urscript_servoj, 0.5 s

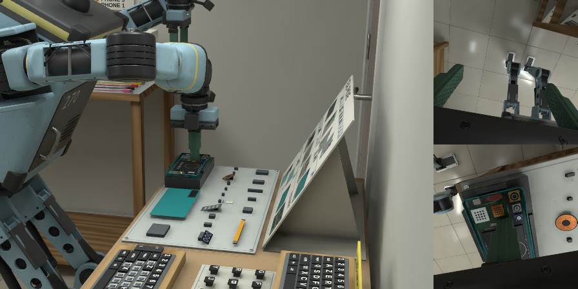R joints 129 26 -108 111 -85 75 -6, 439 -80 900, 1 0 -100, 100 -2 1, 0. L joints 140 57 -77 131 122 -105 80, 328 231 1105, 0 0 -100, 0 -100 0, 110. Torso joints 400. Base. Camera 757 -1616 1405, -16 94 -29, 98 17 1
servoj([2.2551, 0.4466, -1.8816, 1.9394, -1.4795, 1.3035, -0.1027]) # right
rq_move(255) # right
servoj([2.4507, 0.9914, -1.3449, 2.2860, 2.1246, -1.8306, 1.3945]) # left
rq_move(0) # left
set_torso([0.400])
set_base([0.000, 0.000, 0.0000])

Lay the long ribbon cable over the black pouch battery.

servoj([2.2796, 0.6110, -1.9070, 1.9154, -1.4564, 1.3155, -0.2972]) # right
rq_move(226) # right
servoj([2.4480, 0.9917, -1.3466, 2.2862, 2.1220, -1.8292, 1.3935]) # left
set_torso([0.401])
set_base([0.000, 0.000, 0.0003])
